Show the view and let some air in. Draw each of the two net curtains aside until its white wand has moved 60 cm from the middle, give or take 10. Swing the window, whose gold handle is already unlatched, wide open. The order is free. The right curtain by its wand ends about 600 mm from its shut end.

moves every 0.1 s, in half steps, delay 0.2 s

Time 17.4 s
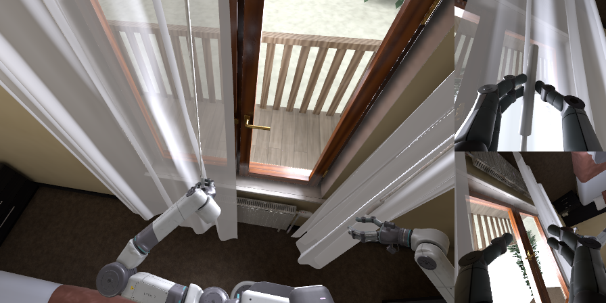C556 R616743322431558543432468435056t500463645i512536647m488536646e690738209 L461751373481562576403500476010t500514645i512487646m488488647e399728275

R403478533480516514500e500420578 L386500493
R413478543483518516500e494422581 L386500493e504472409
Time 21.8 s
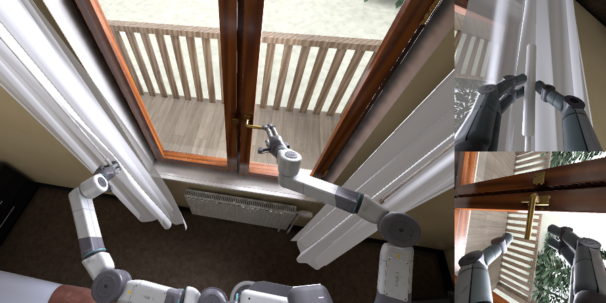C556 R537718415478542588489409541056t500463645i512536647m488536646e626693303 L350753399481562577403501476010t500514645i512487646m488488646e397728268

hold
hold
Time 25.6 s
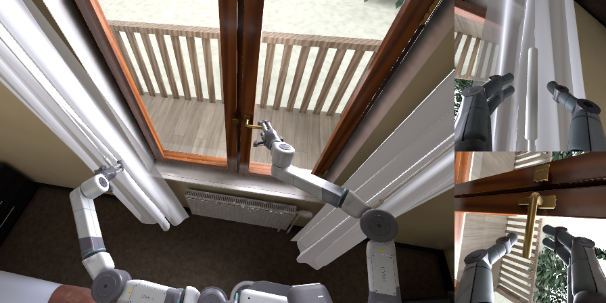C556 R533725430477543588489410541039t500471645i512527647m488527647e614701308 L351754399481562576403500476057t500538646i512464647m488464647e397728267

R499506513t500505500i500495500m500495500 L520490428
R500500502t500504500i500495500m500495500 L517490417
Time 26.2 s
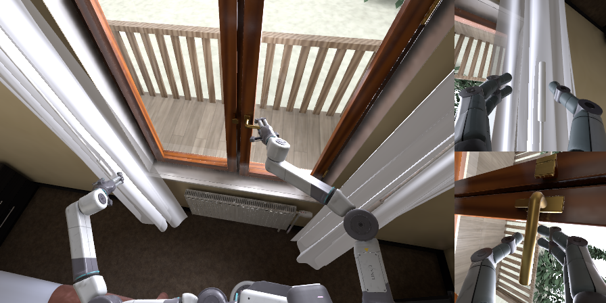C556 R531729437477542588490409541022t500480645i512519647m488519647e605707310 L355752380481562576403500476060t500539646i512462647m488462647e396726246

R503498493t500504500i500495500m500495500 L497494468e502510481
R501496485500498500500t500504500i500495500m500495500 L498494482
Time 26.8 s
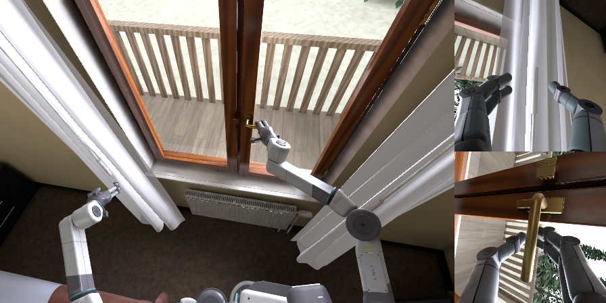C556 R531729435476542587489409541007t500487645i512511647m488510647e608706310 L354751369482562576403500476060t500539646i512462647m488462647e397726236

R504492399502478500500t500504500i500494497e581474479
R505492389502474500500t500501500i500491497m500499499e590482473
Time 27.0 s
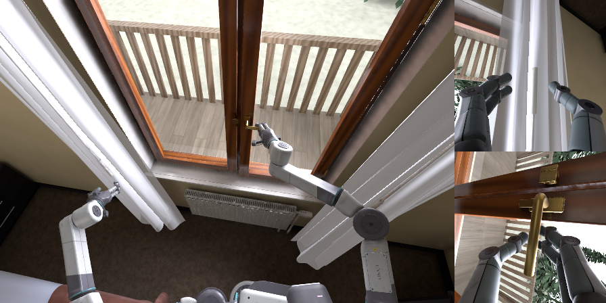C556 R532729431473542586488409541005t500490645i512516650m488507647e614704309 L354751369482562576403500476060t500539646i512462647m488462647e397726236

R510494381500472500500t500506497i500486495m500494497e594488468
R518496380500472500500t500514492i500480492m500488494e590488463
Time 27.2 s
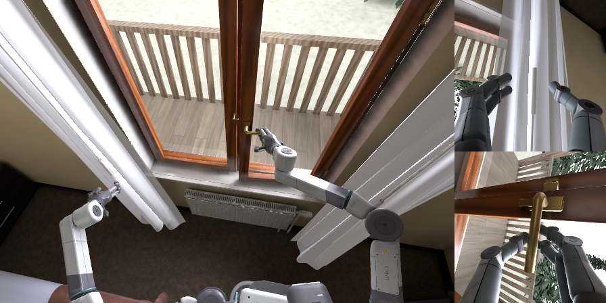C556 R532728422467542585485409539004t500491645i512518649m488506648e623701306 L354751369482562576403500476060t500539646i512462647m488462647e397726236

R525496383500472500500t500522487i500474488m500482490e587490457
R532496387500470500500t500519489i500478490m500486493e584490452
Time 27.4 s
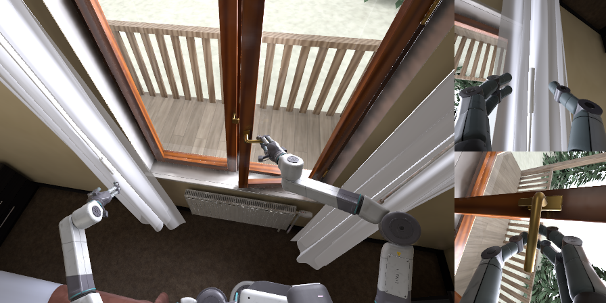C556 R533728410459542581481409537003t500491646i512517649m488506647e633699303 L354751369482562576403500476060t500539646i512462647m488462647e397726236

R536494388500470500500t500518490i500480491e582488444
R544492387500472500500t500517490i500487495m500488494
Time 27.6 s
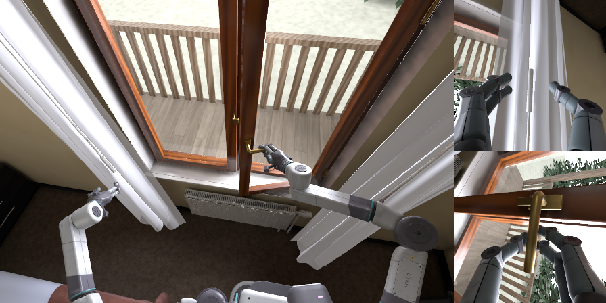C556 R535728399452542577478409535000t500494644i512513648m488502645e643699299 L354751369482562576403500476060t500539646i512462647m488462647e397726236

R549492390500472500500t500516491i500491496m500489494
R556492394500472500500t500513493i500493497m500491496
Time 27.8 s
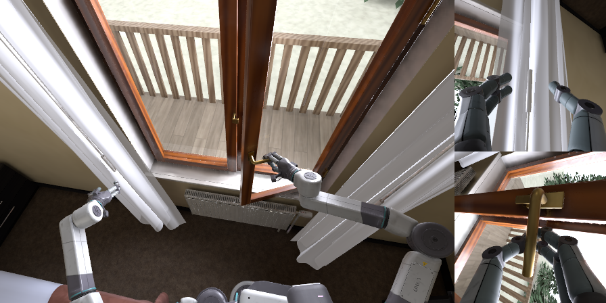C556 R538728388444542572475409533000t500496643i512506645m488501644e652698293 L354751369482562576403500476060t500539646i512462647m488462647e397726236

R559492400500472500500t500516491i500491496m500490495
R556492415500476498500t500518489i500489495m500488493e539448412
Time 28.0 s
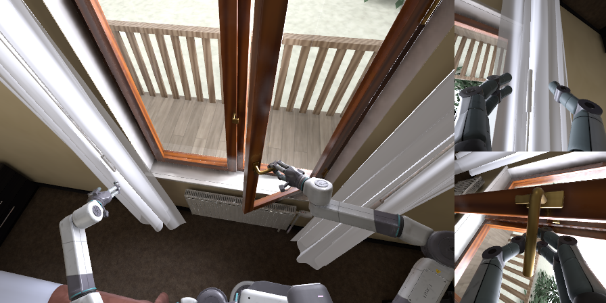C556 R542728377438542566472409530000t500496643i512506645m488500644e661698286 L354751369482562576403500476060t500539646i512462647m488462647e397727236

R550494428498478498500e519434414
R545492442498482498500t500519488m500487493e504428420
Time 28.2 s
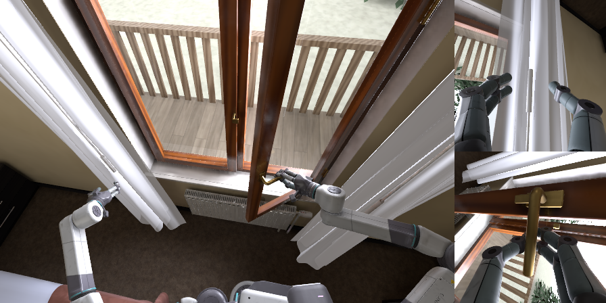C556 R548728367431541560469409527000t500495643i512506646m488500644e668696277 L354751369482562576403500476060t500539646i512462647m488462647e397727236

R538492455500486500500
R528492466502490500500t500519489i500491496e504474460
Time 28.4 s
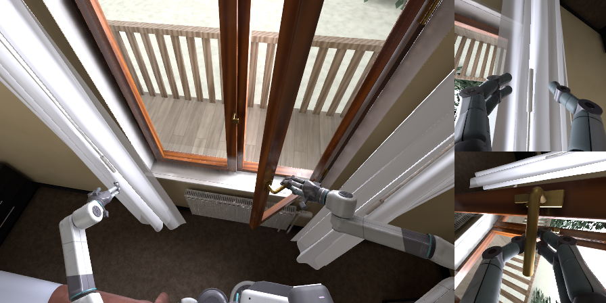C556 R553728359427542554467409525000t500496643i512505645m488500644e672691268 L355751369482562576403500476060t500539646i512462647m488462647e397727236

R523494471500492498500t500518490
R524494470500492498500t500518489
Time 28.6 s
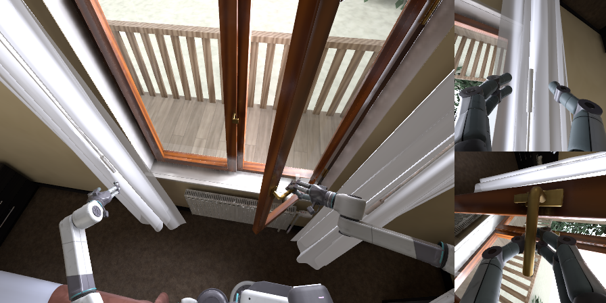C556 R557728355424542550466409524000t500495643i512504645m488500644e672686261 L354751369482562576403500476060t500539646i512462647m488462647e397727236

R528494468500490498500t500519489
R537494460500488498500t500520488 L503494493
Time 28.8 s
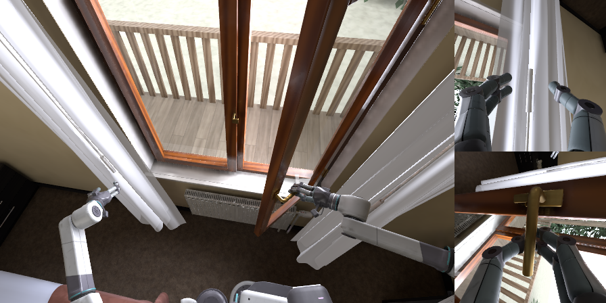C556 R559728352423541548465409522000t500495643i512504645m488499644e674687258 L354751369482562576403501476060t500539646i512462647m488462647e397726236

R542494457500488498500
R540492459500488500500
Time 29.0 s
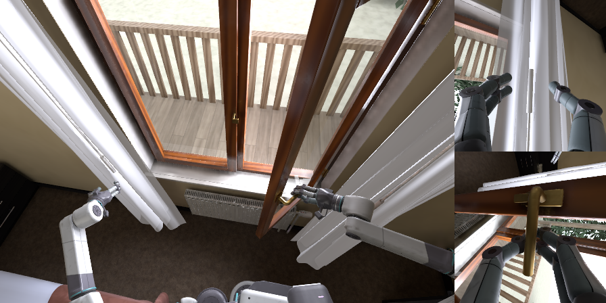C556 R562728350421541546464409521000t500495643i512504645m488499644e679694257 L355751370482562576403500476060t500539646i512462647m488462647e397726236

R532492467500490500500
R522492477500492498500t500519489
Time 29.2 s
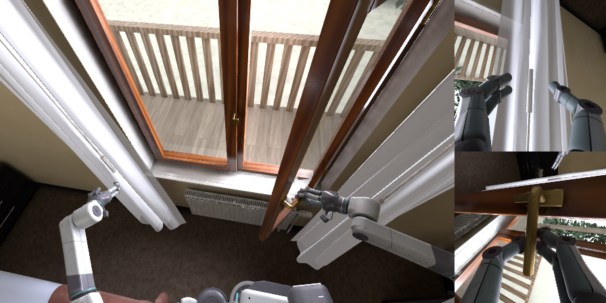C556 R566728346420542542463409520000t500496643i512504645m488499644e683701254 L354751369482562576403500476060t500539646i512462647m488462647e397726236

R511492485i500492497
R504494491
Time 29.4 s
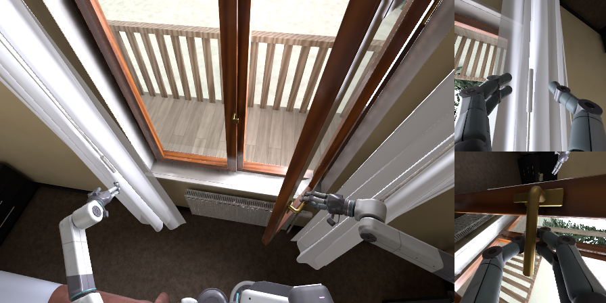C556 R569728343418541539463409518000t500496643i512504645m488499644e686706251 L355751369482562576403500476060t500539646i512462647m488462647e397726236

hold
Rt500520488
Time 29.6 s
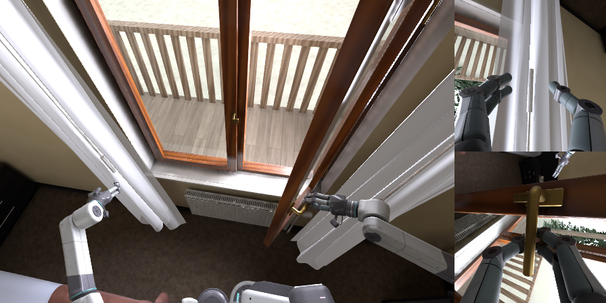C556 R571728341417542538462409518000t500496643i512504645m488499644e687707250 L355751369482562576403500476060t500539646i512462647m488462647e397726236

hold
hold
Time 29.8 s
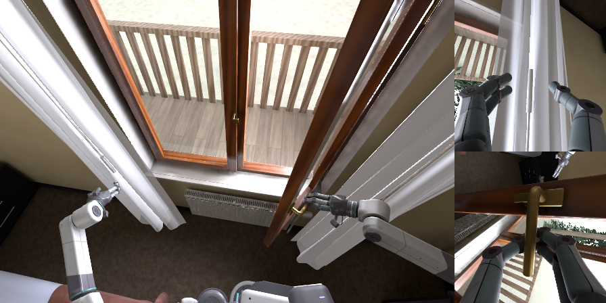C556 R571728341417542538462409518000t500496643i512504646m488499644e687707250 L354751369482562576403500476060t500539646i512462647m488462647e397726236

hold
Ri500493497 L503494495
L505492493
hold
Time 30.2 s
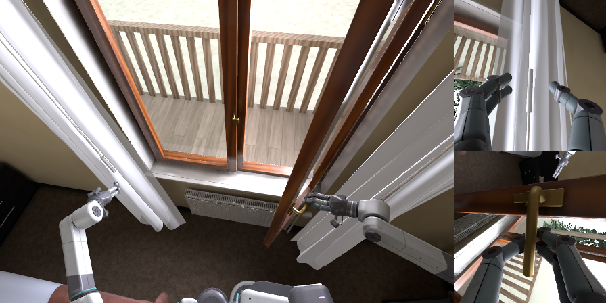C556 R571728341417542538462409518000t500496643i512504646m488499644e687707250 L354751369482562576403500476060t500539646i512462647m488462647e397726236

hold
hold
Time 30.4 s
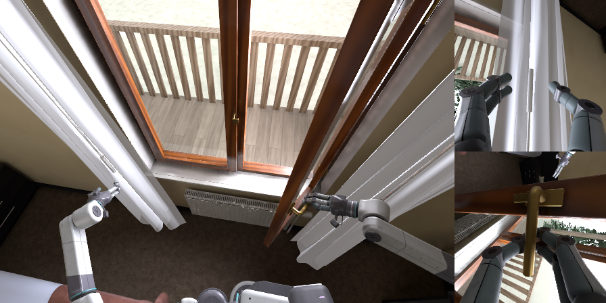C556 R571728341417542538462409518000t500496643i512504646m488499644e687707250 L355751369482562576403500476060t500539646i512462647m488462647e397726236

Rt500515492i500495498m500491496
Rt500504498i500499500m500497499
Rt500499500i500501500m500501500
R501494494t500499500i500501500
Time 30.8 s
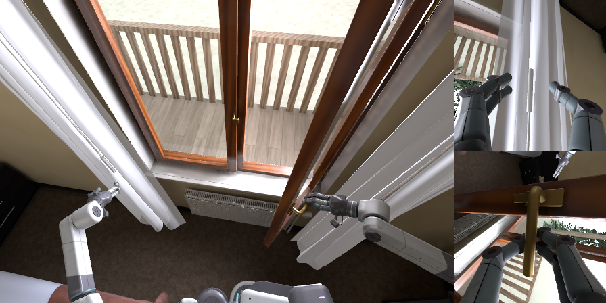C556 R571728341417542538462409518000t500495644i512504646m488500644e687707250 L355751369482562576403500476060t500539646i512462647m488462647e397726236

Rt500500499i500502499m500502499
Rt500500499i500503500m500503500
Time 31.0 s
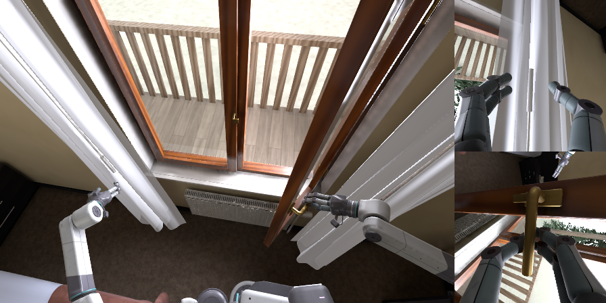C556 R571728341417542538462409518000t500492645i512505646m488500645e687707250 L355751369482562576403500476060t500539646i512462647m488462647e397726236

Rt500496499i500508500m500509501
Rt500488500i500513501m500516502
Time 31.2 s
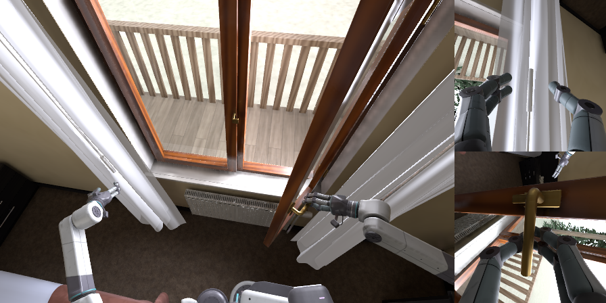C556 R570727341417542538462409517000t500490645i512506646m488501644e687707250 L355751368482562576403500476060t500539646i512462647m488462647e397726236

Rt500479500i500517501m500520502
Rt500479500i500519500m500522501
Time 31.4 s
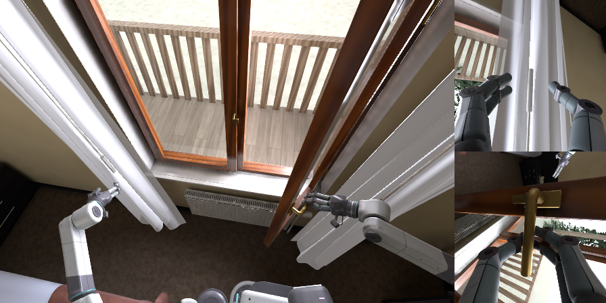C556 R570727341418542538462409518003t500488644i512510646m488506645e687707250 L355751368482562576403500476060t500539646i512462647m488462647e397726236

Rt500481501i500519500m500521501
Ri500515500m500516500
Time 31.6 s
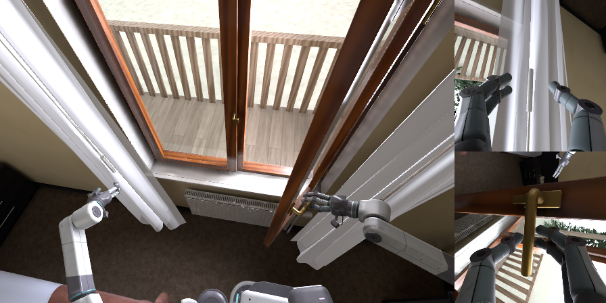C556 R571728341418542538462409518027t500475645i512520647m488518646e687707250 L355751368482562576403500476060t500539646i512462647m488462647e397726236

Rt500495500m500510500
hold
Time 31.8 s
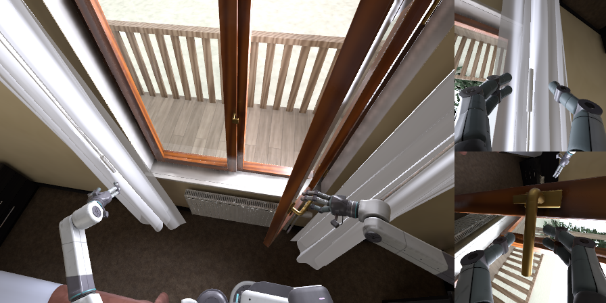C556 R571728341418542538462409518050t500464645i512531647m488531647e687707250 L355751369482562576403500476060t500539646i512462647m488462647e397726236

hold
R504496497
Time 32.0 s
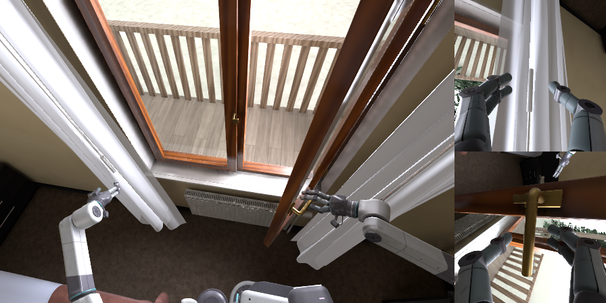C556 R571728341418542538462409518058t500461645i512537647m488537646e687707250 L355751369482562576403500476060t500539646i512462647m488462647e397726236

R509494494
R518490490
R531482483
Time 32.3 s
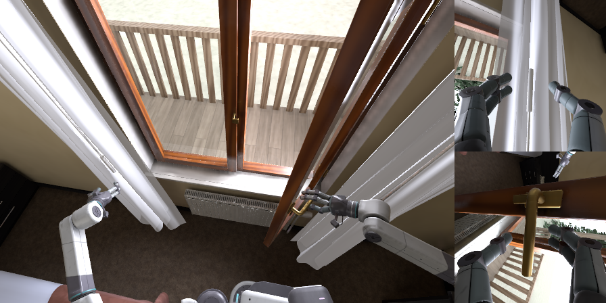C556 R571728341418542538462409518059t500461645i512537647m488538646e687707250 L355751368482562576403500476060t500539646i512462647m488462647e397726236

R546474476
R559468469
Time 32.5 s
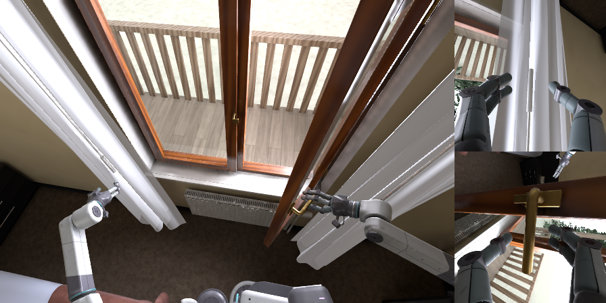C556 R572727340418542538462409518059t500461645i512537647m488538646e687708249 L355751369482562576403500476060t500539646i512462647m488462647e397726236

R568464465
R570462465
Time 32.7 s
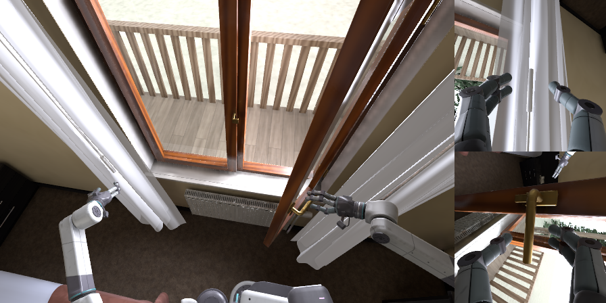C556 R576725338418542538462409518059t500461645i512537647m488538646e689710245 L355751369482562576403500476060t500539646i512462647m488462647e397726236

R563464470
R552470475500498500500
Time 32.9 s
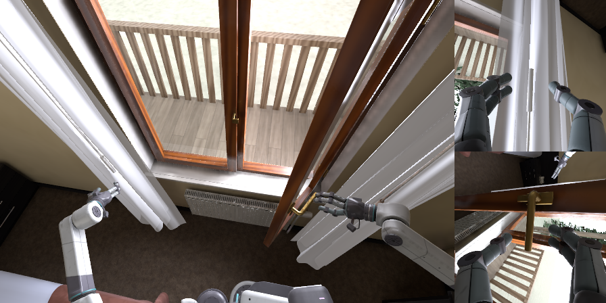C556 R583721335418542538462409518059t500461645i512537647m488538646e691714239 L355751368482562576403500476060t500539646i512462647m488462647e397726236

R537478482
R524486487
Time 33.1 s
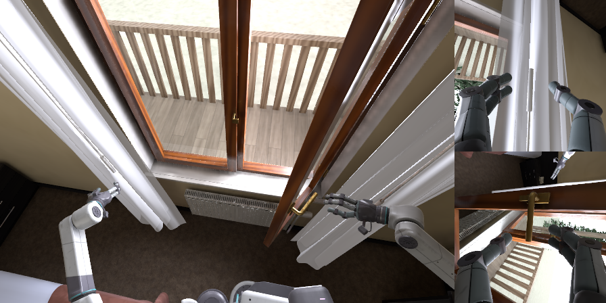C556 R590718332418542538462409518059t500461645i512537647m488538646e692717233 L355750368482562576403500476060t500539646i512462647m488462647e397726236

R513492493
hold
